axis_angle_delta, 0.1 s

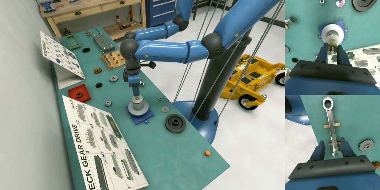R 421 -278 77, 0 0 -100, 100 1 0, 50. L 546 2 182, 0 0 -100, 42 91 0, 31. Base. Camera 720 439 673, -28 -60 -75, -87 49 -7

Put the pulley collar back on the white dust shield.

right position: 0.0 0.0 0.0
left position: 0.0 0.0 -0.5; rotation: -0.12 -0.74 0.66 0.1; gripper: 2.1
base: 0.0 0.0 0.0
